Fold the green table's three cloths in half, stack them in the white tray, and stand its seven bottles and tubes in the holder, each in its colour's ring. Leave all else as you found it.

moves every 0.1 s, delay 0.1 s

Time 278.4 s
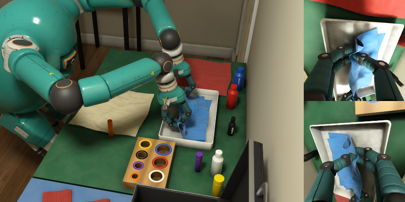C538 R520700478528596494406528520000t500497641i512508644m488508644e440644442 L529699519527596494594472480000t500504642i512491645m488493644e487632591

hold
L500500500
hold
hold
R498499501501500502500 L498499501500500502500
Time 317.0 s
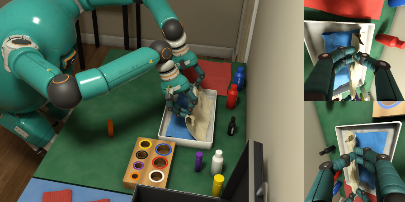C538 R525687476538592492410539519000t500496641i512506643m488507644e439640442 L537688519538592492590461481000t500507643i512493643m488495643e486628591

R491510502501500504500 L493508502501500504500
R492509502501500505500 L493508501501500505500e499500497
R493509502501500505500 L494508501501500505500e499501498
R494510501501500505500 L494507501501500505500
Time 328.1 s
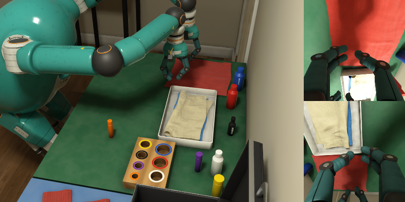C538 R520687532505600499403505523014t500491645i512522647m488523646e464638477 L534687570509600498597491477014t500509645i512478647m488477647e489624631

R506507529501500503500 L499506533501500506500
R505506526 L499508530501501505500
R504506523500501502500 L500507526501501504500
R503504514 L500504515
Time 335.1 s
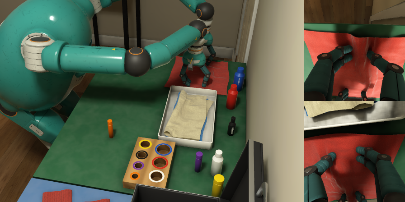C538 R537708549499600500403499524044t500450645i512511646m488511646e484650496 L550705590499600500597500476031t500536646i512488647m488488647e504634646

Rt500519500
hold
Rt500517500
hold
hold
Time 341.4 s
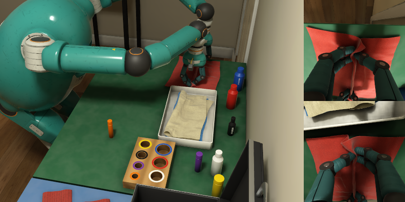C538 R537708549499600500403499524000t500494644i512508644m488510645e484650496 L549706590498600500597502476000t500506644i512494643m488493643e504634646

R500481500 L500481501500500499500
R499480500500500499500 L500480501
R500478500e500485501 L500479501500499499500
R500477499e500484502 L500477500
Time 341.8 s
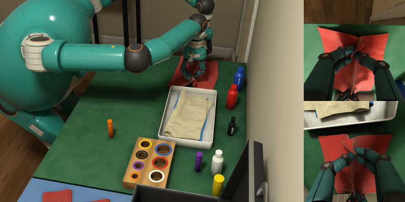C538 R537700549499600500403499524000t500495644i512508644m488510645e484647496 L549698590499600500597501476000t500506644i512494643m488494643e503632646

R500475499499500499500e498484500 L499476500500500498500
R500474499499500498500 L500474499500500497500
R500471498499499497500 L500471499500500497500
R500469496500499497500 L499468498500499498500
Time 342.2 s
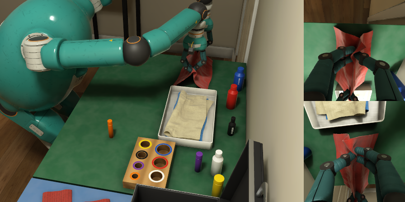C538 R537689549501600499403502524000t500495644i512508644m488510645e484640497 L549687589502600500597498477000t500506644i512494643m488494643e502627647

R499469495500499497500 L498469496499499497500e495484499
R499471494499500497500 L498472495499499497500e495484498
R499477494499500497500 L498477495499500497500
R499483493499499496500 L498483493500500497500
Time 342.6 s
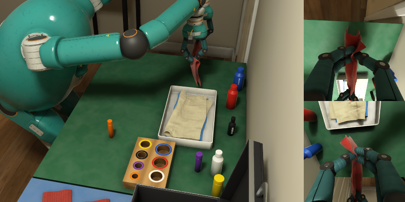C538 R537676547506600499403507523000t500495644i512508644m488510645e483634495 L548674588507600498597493478000t500506644i512494643m488494643e500621647

R499488488499499495500 L498488489500499496500
R498490483499500495500 L496491484499499495500
R497493477499500495500 L495494479498500494500
R496495473498499495500 L496494474498500494500
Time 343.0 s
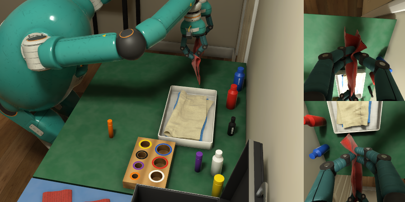C538 R537671541513599498403514522000t500495644i512508644m488510645e481631489 L547669582513599498597487479000t500506644i512494643m488494643e499618645

R496495468498499495500e488495470 L496495468499500495500
R495496465499500495500 L495496466499499495500
R495496463499500495500 L495497464499499494500
R495497463499499495500 L495497463499500494500
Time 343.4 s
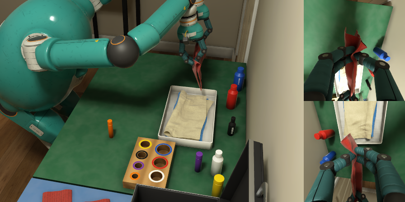C538 R535669527521598496405522521000t500495644i512508644m488510645e476629477 L546667568521598496595478480000t500506644i512494643m488494643e500616638

R495498464498499495500 L495499464499500495500
R496499465498500495500 L495500465498499495500e500495474
R497500467499500495500 L496500467498499495500e499495475
R497500470499500495500 L497500470499500495500
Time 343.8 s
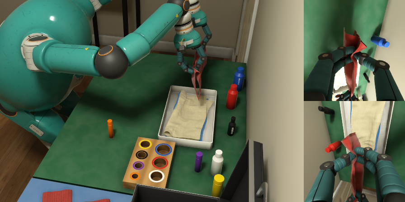C538 R534668512529595494407530520000t500495644i512508644m488510645e469630463 L544667553529595494593470481000t500506644i512494643m488494643e501614626

R497500471499500496500 L497502471499500495500
R497501472499500496500 L498502473499500496500
R498501473499500496500 L497502473499500496500
R498502474499500496500 L498502473499500496500
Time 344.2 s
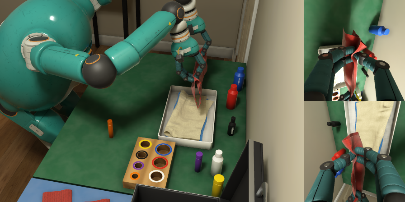C538 R533668500536593493409536519000t500495644i512508644m488509645e461631454 L543667541535593493591464481000t500506644i512494643m488494643e501614616

R498502474500500497500 L498502475499500496500
R498503475500500497500e482500485 L498503476499500497500
R499503476499500497500 L498503476499500497500
R499502477499500497500 L499503477499500497500
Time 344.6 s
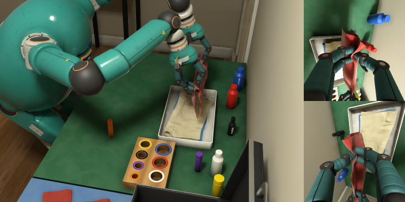C538 R533669489540591492411541519000t500495644i512508644m488509645e454633447 L543668530540591492589459482000t500506644i512494643m488494643e499615606

R499503479499500497500 L499503479499500497500
R499503480499500497500 L499504481499500497500
R499503481500500497500 L499504482499500497500
R499503483500500497500 L499503484499500497500
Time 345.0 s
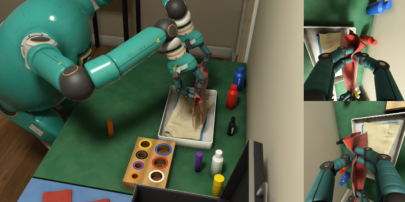C538 R532670480544589491413545518000t500495644i512508644m488509644e448633442 L542669521544589491587455482000t500506644i512494643m488494643e498616598

R499502490 L499502490
hold
hold
hold
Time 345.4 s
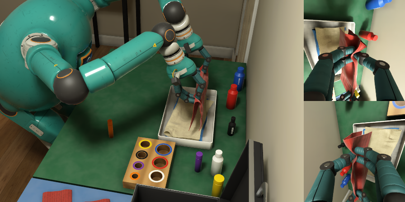C538 R532671476546588491414547518000t500495644i512508644m488509644e444634440 L542670517546588491586453482000t500506644i512494643m488494643e497617594

hold
hold
hold
hold
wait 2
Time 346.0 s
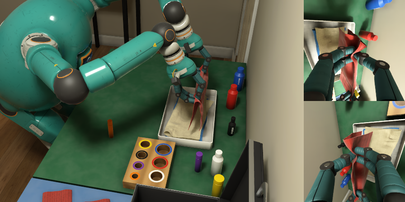C538 R532671476546588491414547518000t500495644i512508644m488509644e444634440 L542670517546588491586453482000t500506644i512494643m488494643e497617594

R504500499 L504501499500500499500
R509501498499500499500 L509502498
R511503497499500498500 L511503498500500498500
R511504497500500498500 L511503498
R511504497500500497500 L510504498499501498500
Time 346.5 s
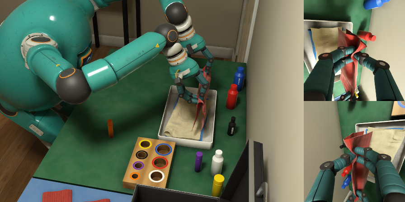C538 R535671476547588490414548518000t500495644i512508644m488509644e446635441 L545670516547588491586452482000t500506644i512494643m488494643e497618593

R511504497499500497500 L510505498499501497500
R511505498499500497500 L510506498499500497500
R510506498 L509507498499500498500
R509508498499500498500 L508508498500500498500
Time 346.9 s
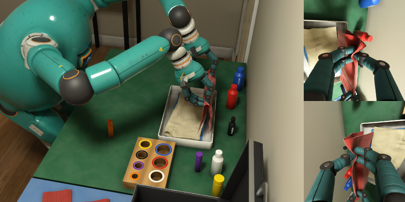C538 R540673475550586489416552517000t500495644i512508644m488509644e448636442 L550672516551586489584448482000t500506644i512494643m488494643e497620592

R508509498499500497500 L508509499500500497500
R508511498 L507511499
R507512498 L506513499
R505513498 L505513499
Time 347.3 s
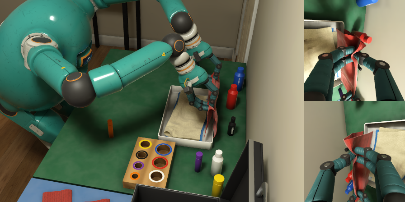C538 R544677474553584489418554517000t500495644i512508644m488509644e449638442 L553676515553584489582446482000t500506644i512494643m488494643e498623591

R502511499 L502511500500500501500
R496507501501500501500 L495506501500500502500
R489503503501500503500e495495498 L489503503500500502500
R483502503500501503500 L485501504501500502500e500493505
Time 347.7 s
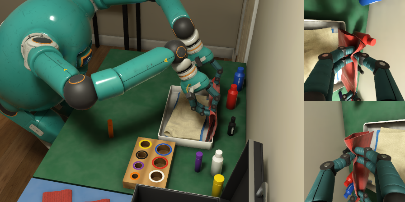C538 R544682474552584489417554517000t500495644i512508644m488509644e449640442 L554681515552585489583447482000t500506644i512494643m488494643e498626590

R482502503500500503500 L483501504501500503500e500493504
R483504503501500504500 L483502503501500504500e500495505
R485505503501500504500 L485506504501500504500e501498504
R486506503501500504500 L487506504501500504500
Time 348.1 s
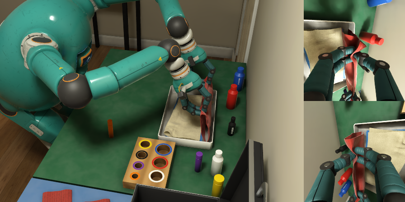C538 R537683475548587490415549518000t500495644i512508644m488509644e446638440 L546682516548587490585451482000t500506644i512494643m488494643e499623593

R486507503501500504500 L487507503501500504500
R487508503501500504500 L488507503501500504500
R488507502501500505500 L488508503501500505500
R488508502501500505500 L489508503501500505500
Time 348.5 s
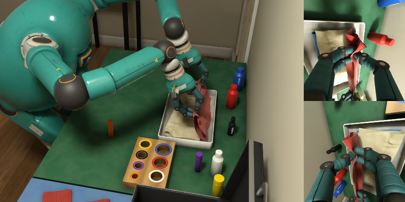C538 R531686476543590491412544518000t500495644i512508644m488509644e444638439 L541685517543590491588456481000t500506644i512494643m488494643e499623594

R489508502501500505500 L490508503501500505500
R489509502501500505500 L490508503501500505500
R490509502501500505500 L490509502501500505500
R490509502501500505500 L491509502501500505500
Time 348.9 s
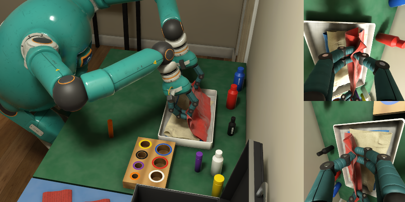C538 R526689477537593492409538519000t500495644i512508644m488509644e443639438 L536688519537593492591463481000t500506644i512494643m488494643e500625595

R491508502501500505500 L492508502501500505500
R492508502501500505500 L493508502501500505500
R493508501501500506500 L494508502501500506500
R493508501501500506500 L494508501501500506500
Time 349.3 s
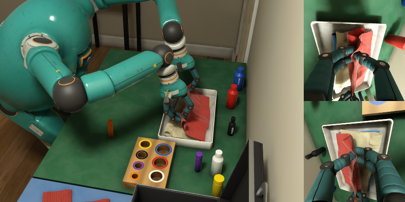C538 R522693478530595493407531520000t500495644i512508644m488509644e443640438 L532692519530595494593469480000t500506644i512494643m488494643e501627595

R494508501501500505500 L494508501502500505500
R495507501501500504500 L495508502502500504500
R495507501501500504500 L496507501501500504500
R497504500501500503500 L498504501
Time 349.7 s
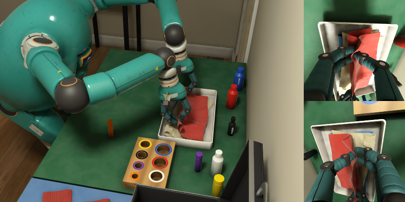C538 R519696479523597495405523520000t500495644i512508644m488509644e444641439 L530696520522597496595477480000t500506644i512494643m488494643e501629594

hold
hold
R500500500
hold
R499500500 L498500501
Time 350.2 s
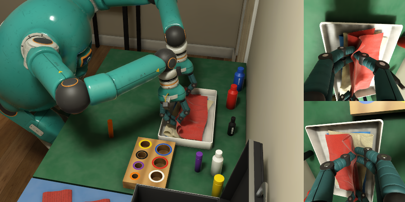C538 R518697479520598496404520520000t500495644i512508644m488509644e445641439 L529697520520598496596479480000t500506644i512494643m488494643e501630594

R499500501 L496500502500500501500
R498500501 L495499503
R498500502500500501500 L494500503500500501500
R498500501 L494500503
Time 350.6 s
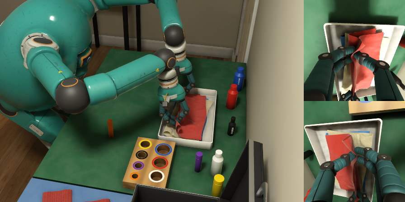C538 R518698480520598496404520520000t500495644i512508644m488509644e445641439 L527697521520598496596480479000t500506644i512494643m488494643e501630595

R499500501 L495500502500499501500
hold
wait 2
Rt500500501i500511502m500511502
Rt500497501
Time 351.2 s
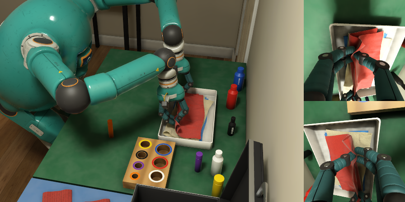C538 R517698480519598496404520520000t500495644i512508644m488509644e445641439 L526697521519598496596481480000t500506644i512494643m488494643e502629596

Rt500496502i500511502m500511502
Ri500509501m500508501
hold
hold
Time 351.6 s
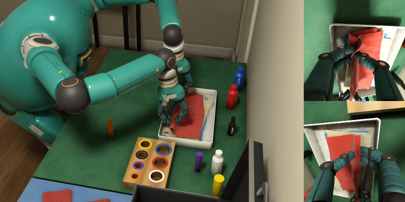C538 R517698480519598496404520520011t500492645i512519646m488520646e445641439 L526697521519598496596481480000t500506644i512494643m488494643e502629596

hold
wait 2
Lt500503502i500488503m500488503
hold
Li500488503m500488503
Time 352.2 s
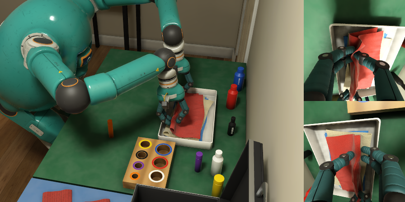C538 R517698480519598496404520520014t500491646i512523646m488523647e445641439 L526697521519598496596481480000t500506644i512493643m488493643e502629596

Li500489502m500489502
Lm500493501
hold
hold
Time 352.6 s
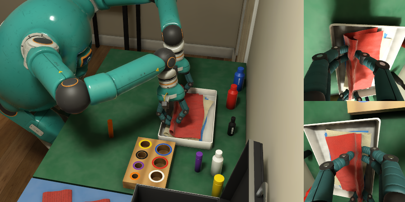C538 R517698480519598496404520520015t500491646i512523646m488523647e445641439 L526697521519598496596481480013t500509646i512479646m488479646e502629596

hold
hold
R498495501 L498494501
R497489501501500501500 L497489501
R496485501 L497485501501501500500
